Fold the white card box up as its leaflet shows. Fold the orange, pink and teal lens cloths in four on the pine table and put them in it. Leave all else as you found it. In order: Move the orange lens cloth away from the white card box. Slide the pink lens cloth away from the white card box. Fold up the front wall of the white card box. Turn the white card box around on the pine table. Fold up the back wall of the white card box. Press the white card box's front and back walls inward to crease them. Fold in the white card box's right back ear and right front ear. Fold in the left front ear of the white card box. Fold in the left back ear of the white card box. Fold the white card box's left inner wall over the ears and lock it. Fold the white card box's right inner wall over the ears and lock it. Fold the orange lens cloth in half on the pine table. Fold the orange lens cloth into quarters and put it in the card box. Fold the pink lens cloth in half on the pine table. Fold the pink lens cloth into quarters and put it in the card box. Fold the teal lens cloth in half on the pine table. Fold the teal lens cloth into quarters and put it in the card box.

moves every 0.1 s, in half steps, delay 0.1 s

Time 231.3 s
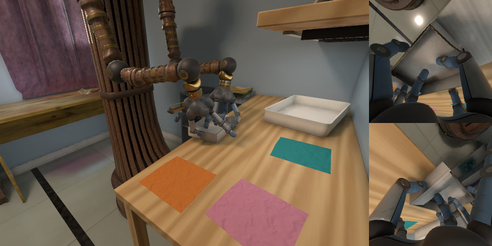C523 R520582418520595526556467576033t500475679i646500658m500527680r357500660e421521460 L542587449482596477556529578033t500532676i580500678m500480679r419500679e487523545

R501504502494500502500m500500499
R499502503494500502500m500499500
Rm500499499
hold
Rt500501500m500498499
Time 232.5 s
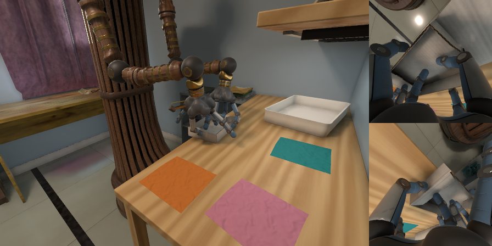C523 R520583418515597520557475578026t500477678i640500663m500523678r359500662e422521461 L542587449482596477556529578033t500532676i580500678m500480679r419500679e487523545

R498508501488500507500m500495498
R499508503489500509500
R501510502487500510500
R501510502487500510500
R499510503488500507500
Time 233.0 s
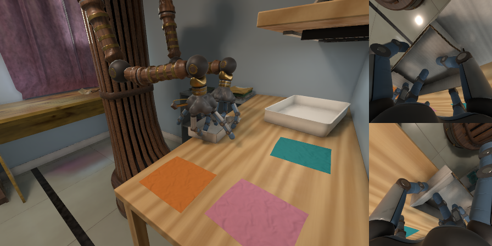C523 R520584418507599509559488580022t500479677i637500665m500521677r364500665e424520462 L542587449482596477556529578033t500532676i580500678m500480679r419500679e487523544

R498508501488500507500
R498508501490500507500
R501508502492500506500
R500506500495500504500
hold
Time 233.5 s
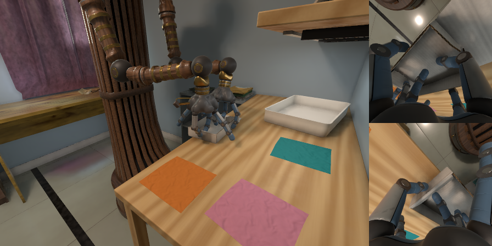C523 R520586418501600501559499581020t500479677i637500665m500519676r364500665e425520462 L542587449482596477556529578033t500532676i580500678m500480679r419500679e487523544

Ri498500501m500498499r501500501
Rr502500501
R497504499i498500501r502500502
Rt500502499i499500501m500497499r502500501
R497506499t500503499i498500501r502500501
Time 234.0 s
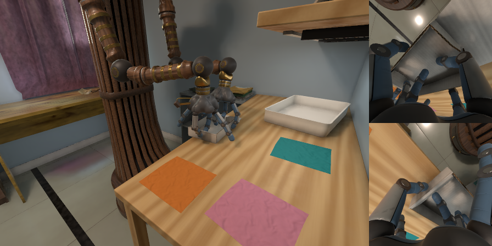C523 R520586418501600500559499581020t500479677i634500666m500519675r365500666e425520462 L542587449482596477556529578033t500532676i580500678m500480679r419500679e487523544

R497508497i498500502m500497499r502500501
R497508497t500503499i498500502m500496499r502500501
R496508495t500504498i498500502m500495498r502500502
R496510495t500504498i497500502m500495498r503500502
R496510495t500505498i498500501m500494498r503500502
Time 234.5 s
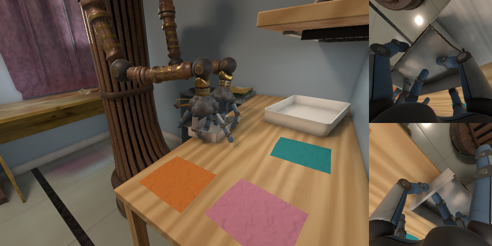C523 R519587417501600500559499581016t500481676i632500669m500517674r369500669e425520462 L542587449482596477556529578033t500532676i580500678m500480679r419500679e487523544

R493510494t500505498i498500501m499493497r504500502
R493512494t500506497i497500501m499492496r503500502
R493514494i496500502m499490495r503500502
Rt500506497i496500503m499489495r503500502
R493512494t500507496i496500502m499488494r504500502
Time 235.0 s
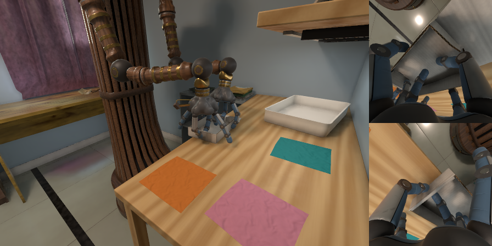C523 R519587417501600501559498581015t500483675i627500671m500517674r373500672e424520462 L542587449482596477556529577033t500532676i580500678m500480679r419500679e487522544

Ri496500502m499487494r504500502
Rt500508496i496500502m499486493r504500502
Rt500509495i496500502m499485492r504500502
Ri496500502m499484492r504500502
Rt500510494i496500502m499483491r504500502
Ri496500502r504500502
hold
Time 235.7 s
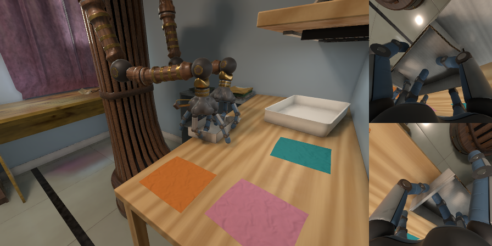C523 R519587417502600501559498581015t500483675i618500676m500517674r382500676e424520462 L542587449482596477556529577033t500532676i580500678m500480679r419500679e487523544

hold
R493510494500500500500t500512492m499478487
R493506494502500499500t500513492i501500500m499477486
R493502494502500499500t500514492m499476486r499500500
R496500495504500498500t500514492m499476485
R496498495505500496500t500514491m499475484
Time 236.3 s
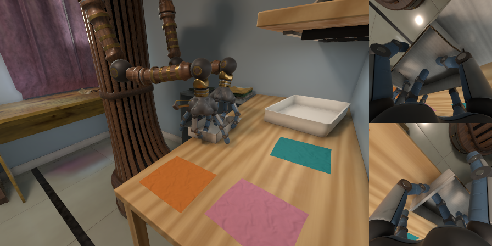C523 R519587417503600503559496581013t500484675i618500676m500516674r382500676e424521462 L542587449482596477556529577032t500532676i580500678m500480679r419499679e487523544

R497498497505500496500t500516490i499500500m499474483r501500500
R497498497505500496500t500517489m499473482
R496498495505500496500
R496498495505500496500i499500500m500473481r501500501
R496498495506502498500
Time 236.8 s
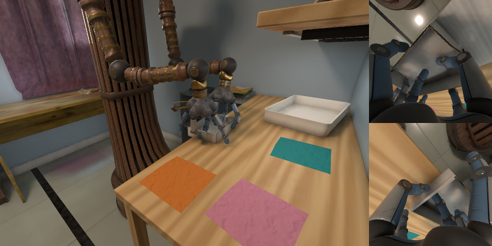C523 R518587417507599508558489581012t500484675i617500676m500516675r383500676e422521462 L542587449482596477556529577032t500532676i580499678m500480679r419499679e487523544

hold
R497498497500500500500 L496512502
hold
hold
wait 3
R497498497501500497500t500518488i499500500m500469476r501500500
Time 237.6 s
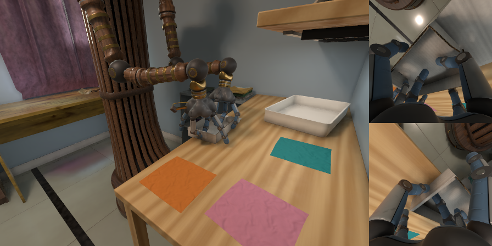C523 R518587416508599510558487580012t500485675i616500677m500516675r384500677e423521461 L542587449482596477556529577032t500531676i580499678m500480679r419499679e487523545

R497498497505500496500t500519488m500468476
R497498497507500495500
R497498497507500495500m500467475
R496498495508500494500
R496498495508500494500
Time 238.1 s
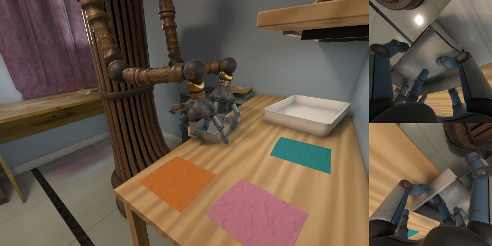C523 R518587416512598516557480579011t500486674i615500677m500516675r385500677e421521461 L542587449482596477556529577032t500531676i580499678m500480679r419499679e487523545

R496498495508502494500
R497498497508502494500m500465473
R497498497507500495500
R497498497505500496500
hold
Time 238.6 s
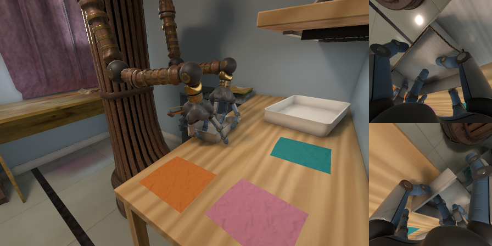C523 R518587416516596522557473578011t500486674i615500677m500517676r385500677e421521460 L542587449482596477556529577032t500531676i580499678m500480679r419499679e487523545

R497498497502500499500t500516489m500464471
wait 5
Rt500511494i499500501m500470478r501500500
R497498499t500505498m500477485
R499498498498500501500t500500501m500483489
R500500500494500502500t500498501m500486491
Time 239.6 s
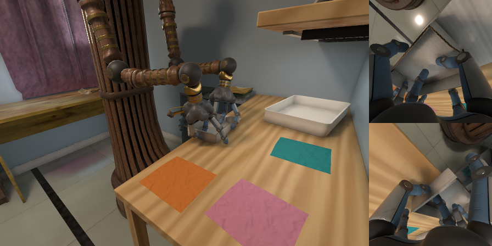C523 R518587416517596522557472578012t500486675i614500677m500517676r386500677e421521460 L542587449482596477556529577032t500531676i580499678m500480679r419499679e487523544

R500500500493500505500t500497502m500489493r499500500
R499500503493500505500t500497502i501500500m499491495
R501500502492500506500m500493496
R500500500490500507500m500495497
R501498502490500507500i501500499m500496498r499500499 L496514502
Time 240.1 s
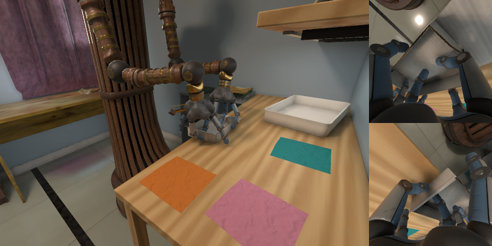C523 R518587416512598516557480579015t500481677i615500677m500516676r385500677e422521461 L542587449482596477556529577032t500531676i580499678m500480679r419499679e487523544

R501500502490500507500i503500499m500497498r497500499
R501502502488500507500i504500498r496500498 L496512502
R502502504488500507500i505500498m499497499r495500498
R502502504490500507500i504500498r496500498
R499504503491500508500i504500498m499498500r496500498
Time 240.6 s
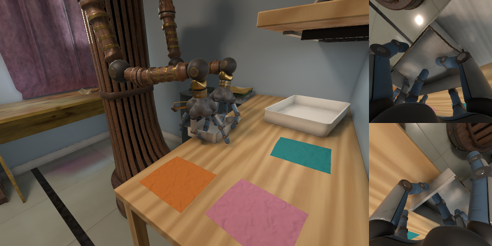C523 R519587417505600506558492581015t500481678i620500675m500516675r380500675e423521462 L542587449482596477556529577032t500531676i580499678m500480679r419499679e487523544

R499506503491500508500i504500498m499499500r496500498
R501506502492500506500
R501508502493500505500i503500498m500500501r497500498
R498508501495500504500t500502499
R498508501496500502500
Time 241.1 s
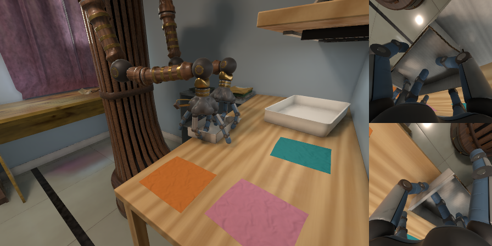C523 R519587417499600499559501581016t500480678i624500673m500515675r376500673e425520462 L542587449482596477556529577032t500531676i580499678m500480679r419499679e487523544

hold
hold
R498506501499500503500
R498508501497500503500t500501499i502500499m500501501r498500499
R498508501495500504500
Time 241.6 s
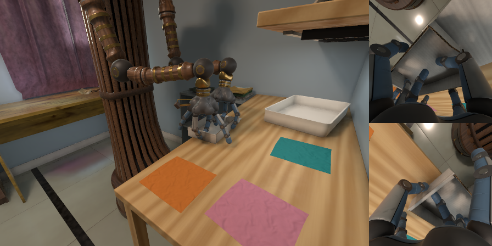C523 R519588417498600497559503581016t500480678i625500672m500516675r375500672e425520462 L542587449482596477556529577032t500531676i580499678m500480679r419499679e487523544

R499508503493500505500i503500498r497500498
R499508503493500505500i503500498r497500498
R498508501493500505500
R499508503493500505500i502500499r498500499
R499508503493500505500i502500499m500501501r498500499
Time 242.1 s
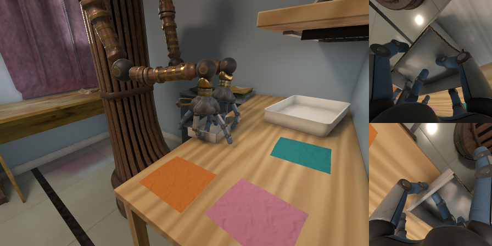C523 R519588417494599492559510580018t500479678i629500670m500517676r371500670e427520463 L542587449482596477556529577032t500531676i580499678m500480679r419499679e487523544

R498508501494500502500
R498510501494500502500
hold
hold
hold
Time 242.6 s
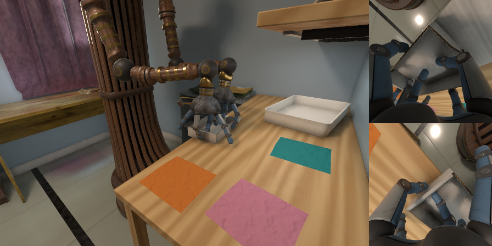C523 R519589418492599487558515580018t500479678i631500669m500516675r370500669e427519463 L542587449482596477556529577032t500531676i580499678m500480679r419499679e487523544

R496506500502500499500t500510495i502500499m499494498r498500499
R495506498504500498500t500520489i499500500m499481489r500500501
R496504495506500498500t500529481i495500503m499468478r505500503
R494502496506500498500i492500505r507500504
R494502496505500496500i492500505m500468477
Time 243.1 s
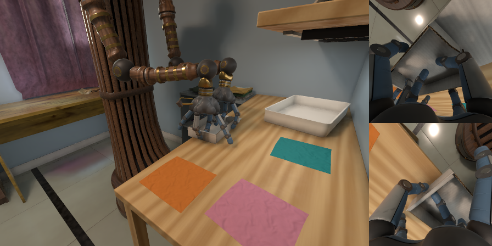C523 R519589417494599491559511580012t500483677i627500671m500515674r373500672e427520463 L542587449482596477556529577032t500531676i580499678m500480679r419499679e487523544

R497500497505500496500t500525483i491500505m500469478r507500504
R498498501507500495500t500522485m500473481r507500504
R498496501507500495500
R497496499507500495500i496500501r504500502
R499496498505500496500
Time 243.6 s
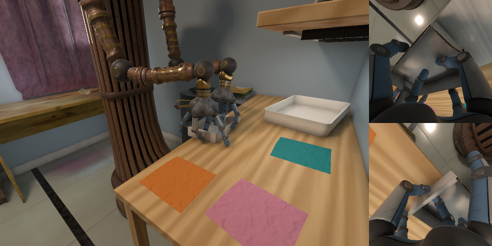C523 R518589416498600496559505581003t500488674i618500676m500510673r381500676e425520462 L542587449482596477556529577032t500531676i580499678m500480679r419499679e487523545

R499496498505500496500
Rm500474480r502500501
R498496501502500499500
R498496501502500499500
hold
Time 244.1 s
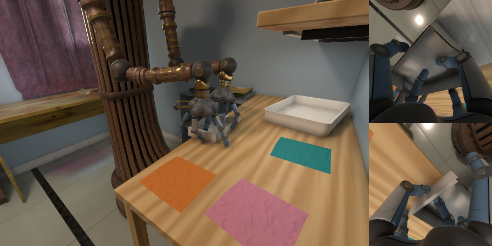C523 R518589416500600499559501581003t500488674i616500676m500510673r383500677e424520462 L542587449482596477556529577032t500531676i580499678m500480679r419499679e487523545

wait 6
R497494499
hold
hold
hold
R498498501498500501500
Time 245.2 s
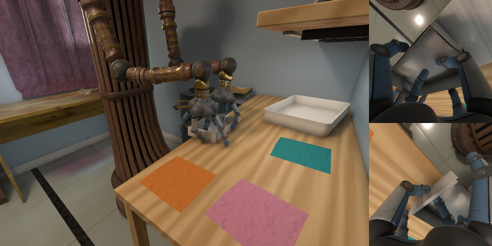C523 R518589416500600499559501581003t500488674i616500676m500510673r383500677e424520462 L542587449482596477556529577032t500531676i580499678m500480679r419499679e487523545

R498498501494500502500
R500500500495500504500
R501500502493500505500
R501500502493500505500
R499500503493500505500
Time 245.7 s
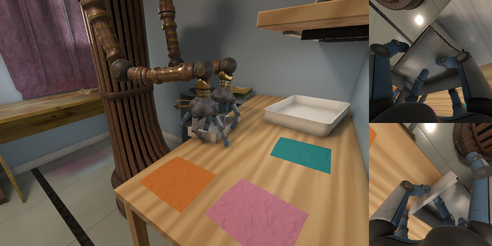C523 R518589416496600494559507581003t500488674i616500676m500510673r383500677e425520462 L542587449482596477556529577032t500531676i580499678m500480679r419499679e487523544

R499502503492500506500
R499504503492500506500
R499504503493500505500
hold
R498504501498500501500
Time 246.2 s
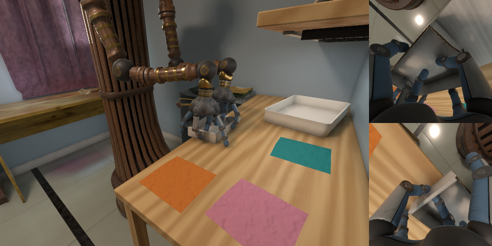C523 R518589416492599488559514580003t500487674i616500676m500510673r383500677e427520463 L542587449482596477556529577032t500531676i580499678m500480679r419499679e487523544

hold
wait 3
Rt500516490i499500501m500481488r502500500
Rt500510494i497500502m500488494
R498502501t500505497m500496499r503500501
Rt500503499i499500501m500500501r501500500
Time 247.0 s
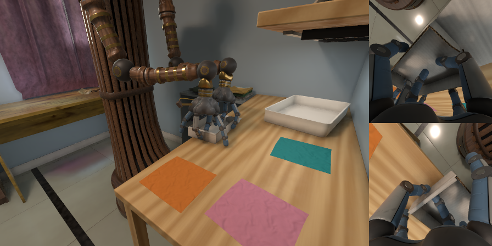C523 R518589416492599488559515580004t500487675i614500678m500510673r386500677e427520463 L542587449482596477556529577032t500531676i580499678m500480679r419499679e487523544

R498502501t500501500i501500500m500502502
Rt500501500i501500499m500504502r499500500
Rt500501500i503500498m500503502r497500499
R499500503t500500501i506500497m500503502r494500498
Ri509500496m500504502r492500496
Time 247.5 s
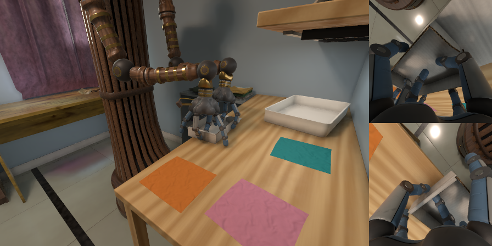C523 R518589416492599488559515580007t500486676i615500677m500513675r385500677e427520463 L542587449482596477556529577032t500531676i580499678m500480679r419499679e487523544

Ri510500495m500503502r490500495
R498502501i509500495r490500495
Ri508500495r492500495
Rt500499500i507500496m500503502r494500496
Ri506500497r495500496
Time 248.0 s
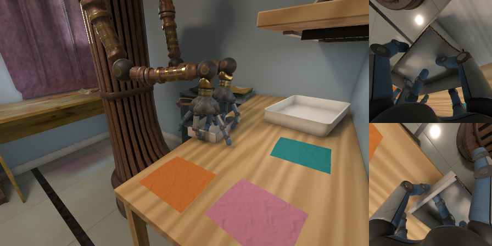C523 R518589416492599488558515580009t500485677i629500670m500513676r371500670e427520463 L542587449482596477556529577032t500531676i580499678m500480679r419499679e487523544

Ri504500497r495500497 Lt500501500i510500500r490500500
Ri503500498m500502502 Lt500501500i505500501r494500501
Rr497500498 Lt500501500i505500501
Lt500502501i504500501r496500501
Ri501500499 Lt500502502i504500501r496500501
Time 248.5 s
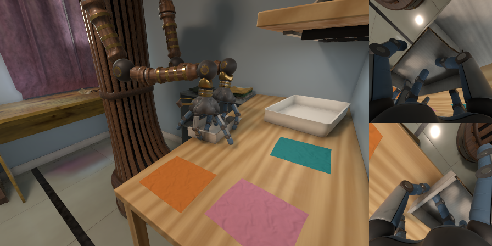C523 R518589416492599488558515580009t500484677i635500666m500512676r365500666e427520463 L542588449482596477556529577029t500529673i586499679m500480679r413499680e487523545

Rr499500499 Li505500501r495500501
Li505500500r495500500
Rt500500501 Li505500500r494500500
Rr499500500 Li506500500r494500500
Lr495500500
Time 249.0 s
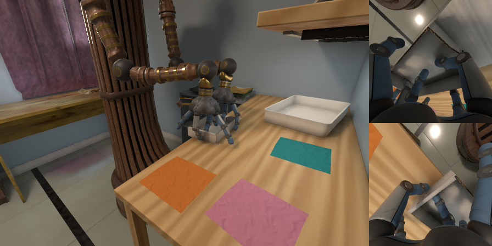C523 R518589416492599488558515580009t500484678i636500666m500512676r364500665e427520463 L542588449482595477556530577028t500528673i595499680m500480679r403499680e487523545

Rt500501500 Li505500500r495500500
Ri501500500 Li505500500r495500500
Rm500502501r500500499 Li505500500r495500499
Rr499500499 L496504500i505500499r494500499
Rt500498500i501500498m500504502r497500497 L496494500498500501500i505500499r495500499
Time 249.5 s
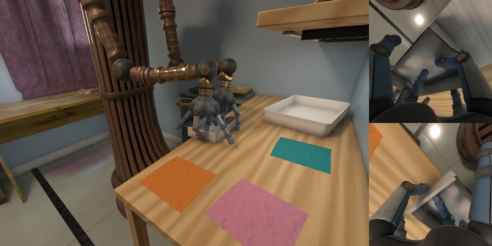C523 R518589416492599488558515580009t500484678i637500665m500512676r364500665e427520463 L542588449482595477556530577029t500528674i603499680m500480679r395499680e487523545

R498500501t500495500i505500495m500508502r493500495 L496484500
R496498502t500493500i508500493m499511503r492500493 L497472503i503500500
R496498502i508500493m499511503 L500466504i502500500r499501500
R496496500502500499500t500496501i505500496m499511504r498500498 L501468506499500498500i502500500r499501500
R497496499504500498500m500510504r495500496 L503468507499502498500r499501500
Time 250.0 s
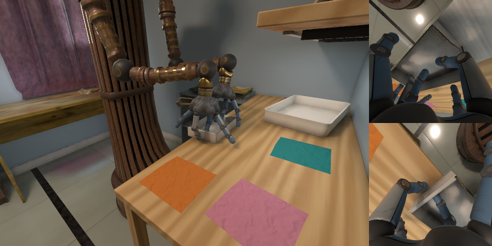C523 R518588416492599488559514580024t500477678i645500658m500520677r359500662e426520463 L542581449482595476556530577031t500531675i608499679m500480679r391499679e487523546

R497494499505500496500m500508503r495500496 L504468514500504496500i501501500
R497490499507500495500m500507503 L504466520500506496500
R496484500507500495500 L502466530500508496500
R497478499507500495500m500499500 L501466537499508494500
R497474499508500494500m500496499 L499468544499508494500
